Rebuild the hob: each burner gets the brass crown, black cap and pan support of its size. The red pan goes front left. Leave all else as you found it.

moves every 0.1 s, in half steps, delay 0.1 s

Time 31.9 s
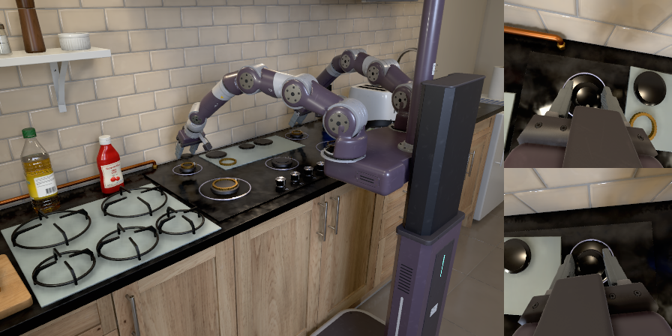C522 R552636726461585536568500573055e602550652 L432636621465582545578500562054e502552562

L502498499
hold
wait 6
L504496499
hold
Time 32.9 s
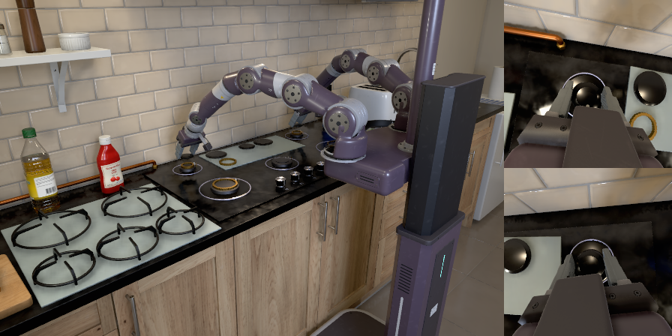C522 R552635726461585536568500573055e602550652 L432636621465582545578500562054e502552563

hold
L501498498
hold
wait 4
R498508501506498509500 L502510501508500508500
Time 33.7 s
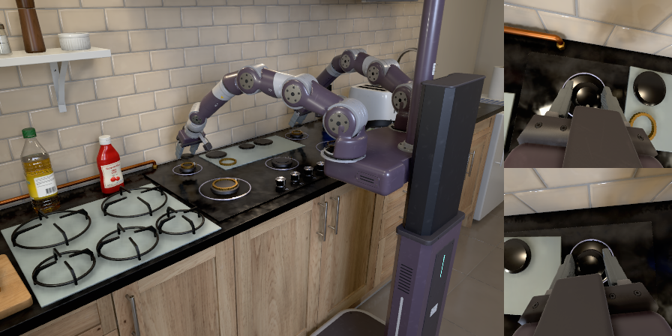C522 R552635726461585536568500573055e602550652 L432636621465582545578500562054e502552563

R497520505512498515500 L501524504516500514500e498514499
R501522504515500517500 L501528498516498512500
R504520501512502513500e506520500 L500524494513498509500e499518496
R506516498 L503516495508500506500
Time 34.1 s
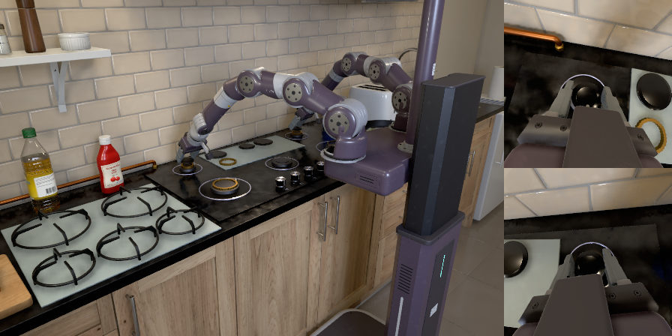C522 R551640727453577543568500574055e604553652 L432641622458574553578500563054e502554562

R505512495502500501500 L505512495
R507506494 L506506492
R508502492499500498500 L508502492
R504502493492500492500 L507506496492500492500
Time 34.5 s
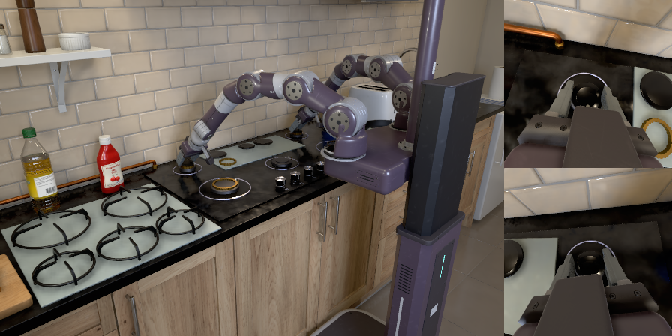C522 R552643727452576544568500574055e604555652 L432643621457572554578500562054e502556561

R499504496486498485500 L502506501484502486500
R499508498485500483510 L500508500482500486510
R501502496491502488504 L497502495488498493504
L498496492
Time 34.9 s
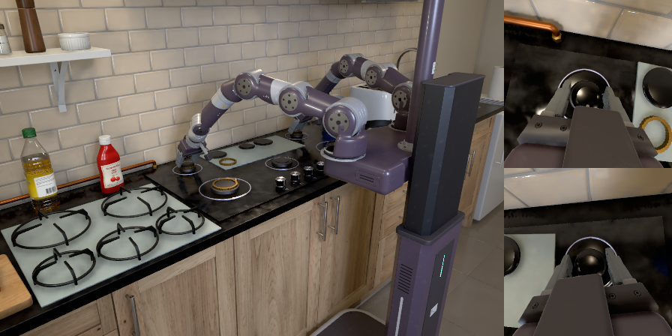C522 R552644726460584537568500574064e602555654 L432645621464581546578500562064e500556564

R506494500 L506492498
R510496506 L514496505
R505498503 L507496502
R499496498500500500508 L499494498501500502508
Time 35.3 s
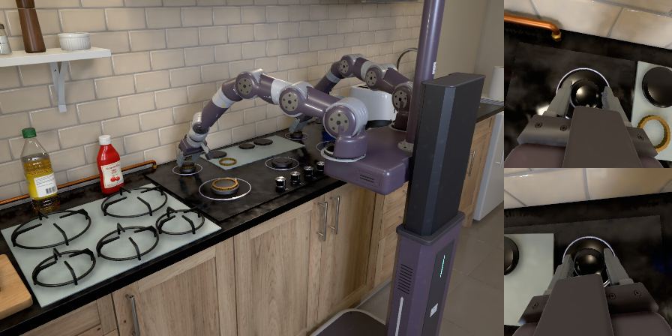C522 R553644727461585536568500573059e602556654 L433644621464582545578500563059e501556564

R499488496 L497488497
R500480494 L498480494
R497472490501498502500 L502470493
R486472479501496502500 L499468482499500498500
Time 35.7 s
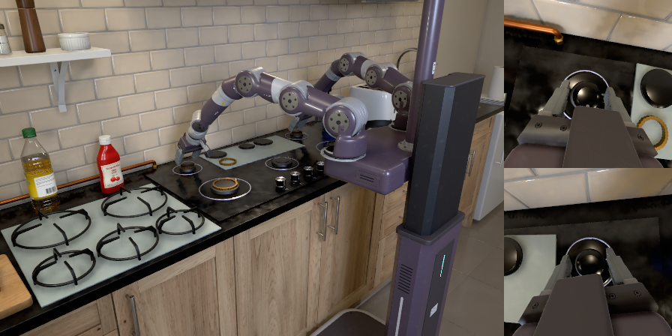C522 R552641726461585536568500574067e602554654 L432641621463581545578500563067e501554564

R463484454500490500500 L491472451497502497500
R442494431500486500513 L485478421497504497465
R431498419501484502500 L486486400497502497500
R430496417501482502500 L495494394495500497500
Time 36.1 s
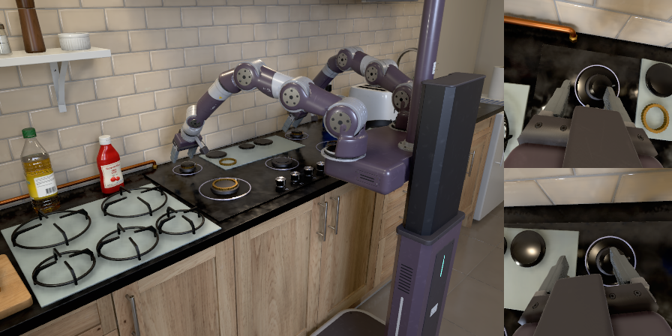C522 R542638715457584533562500579080e598548649 L429636609466583544579500561049e500548558

R432498417500480500500 L505494395495498497500
R433498419501482502500 L515494394495498497500
R431498419501482502500 L521496393493502496500
R433498419501480502500 L522498395493504496500
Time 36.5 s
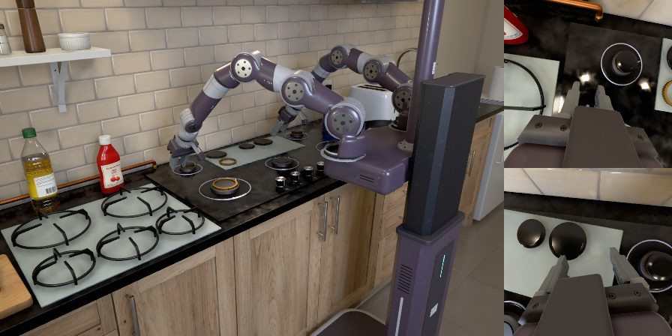C522 R526638697453584528550500587080e590545642 L430635585467585542579500562032e498540546

R431498419501480502500 L524498396493504496500
R430498417499482502500 L526496396493502496500
R433498419499482502500 L528496395493500496500
R433498419501480502500 L530496395493498496500
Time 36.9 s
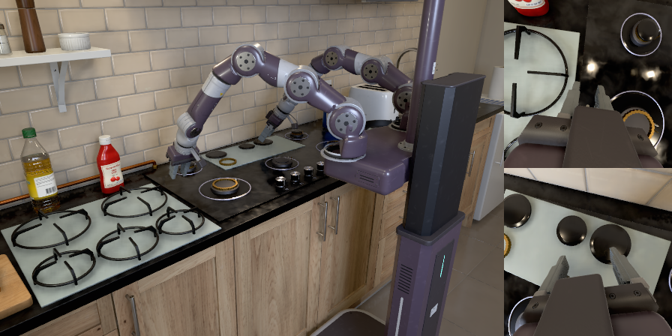C522 R510638679449583521537500593080e582545633 L435634563470587538580501560032e499533534

R433498419501480502500 L530496397493498496500
R433496420501482502500 L529496397495496495500
R431496421501482502500 L529496397495494495500
R431498419499482502500 L529496397495494495500
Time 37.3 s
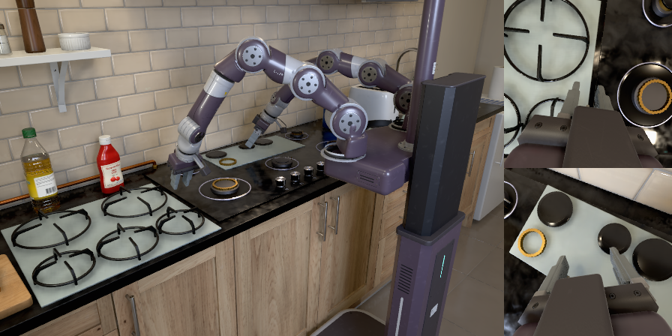C522 R494638661446583514523499597080e574547625 L440633540472590534578501562032e502529522

R433498420499482502500 L529496397495494495500
R434496422501484502500 L529496399495494495500
R442498429501486502500 L528496410495494495500
R450498437499488502500 L522498420497494495500
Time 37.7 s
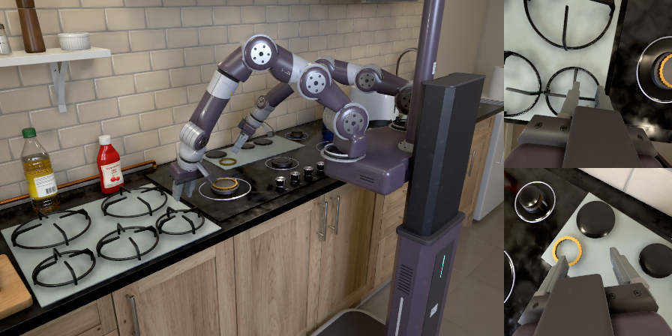C522 R479638643444582507511499599080e567553617 L446632518473591530576501565032e505526510

R460500451499490502500 L518500437497494497500
R472504466501492502500 L513504457
R488510485 L509510479498498499500
R499512496 L505512495
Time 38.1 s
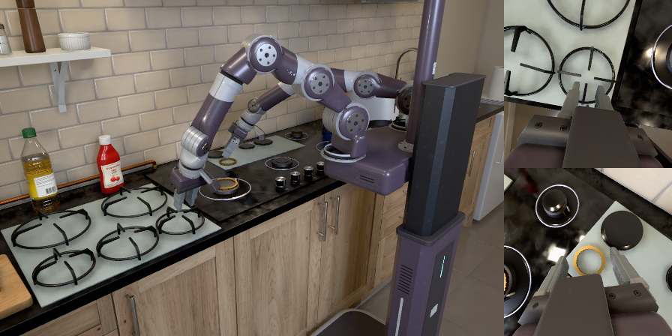C522 R471639633443582503504499600080e563560611 L449633505474592528573500568032e507526503

R502508499 L502508499
R502502501
L504498499
hold
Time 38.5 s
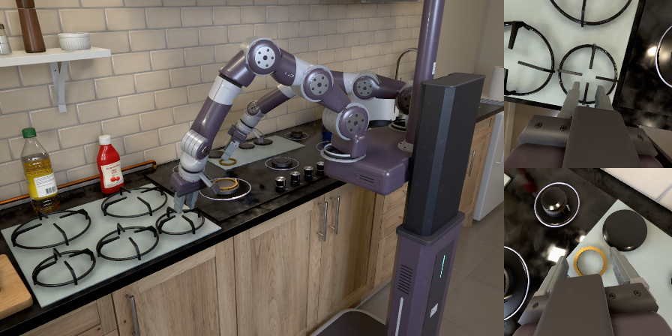C522 R470641633443582503504499600080e562563611 L449635505474593528573500568032e506527502

hold
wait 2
R504498499
R506498500 L502498501
hold
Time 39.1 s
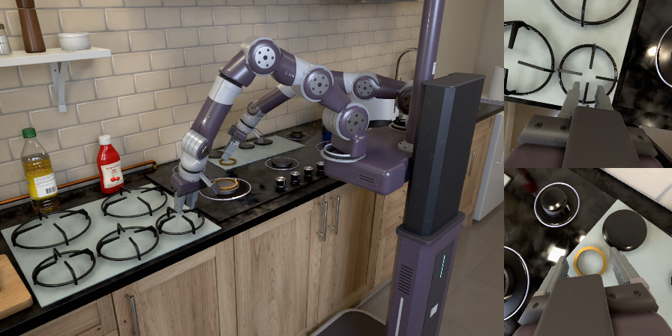C522 R470641633443582503504499600080e562563611 L449635505474593527573500568032e506527502

hold
R504498501 L504496501
hold
hold
hold
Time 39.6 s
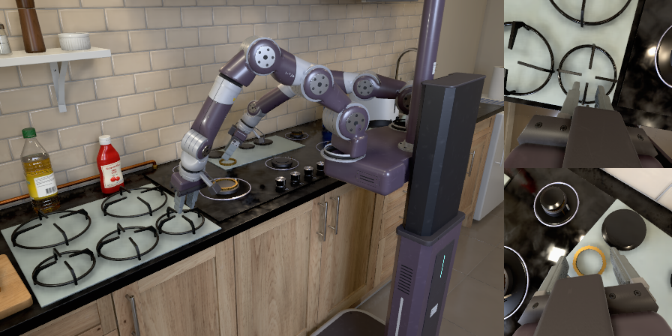C522 R471641634443582503504499600080e563562611 L449635506474593527573500568032e506527502

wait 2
R499508498 L502508499
R497518497 L500518500
R499520498 L501522502
R502518499 L501524502
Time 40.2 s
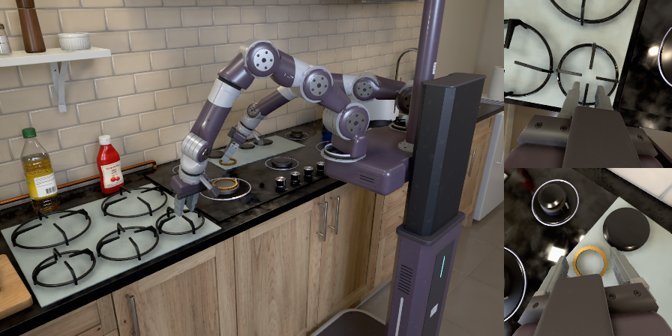C522 R470644633443582503504499600080e562565611 L449638506474593528573500568032e505529502

R504514499 L502522499
R504506499 L504518499
R502500499 L504510499
L502504499
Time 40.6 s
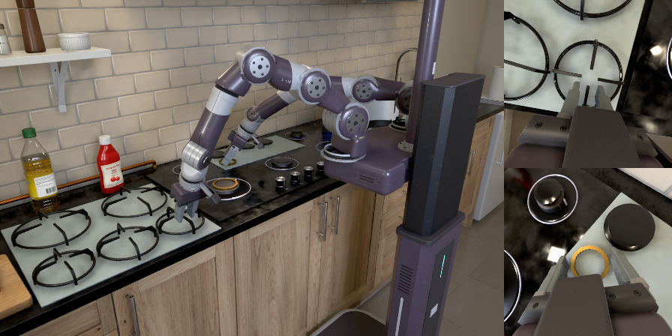C522 R470647633443582503504499600080e562568611 L449643506475593528573500568032e503533501

R504498501
hold
hold
R504498499498500501460 L504498501500500500468
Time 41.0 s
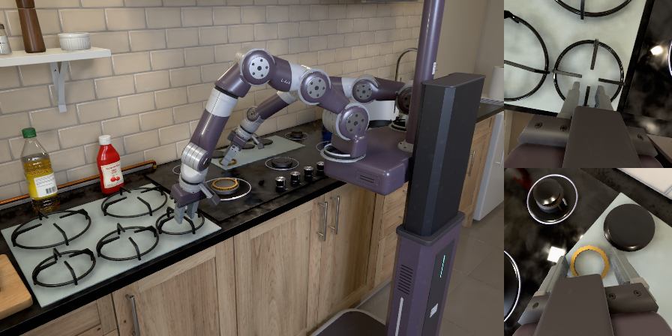C522 R470647633443582503504499600080e562568611 L448644506474593528573500568032e502533501

R504498499500500500460
R504498499500500500460
R504498499500500500490 L502496499
R504496499500500500490 L502494499
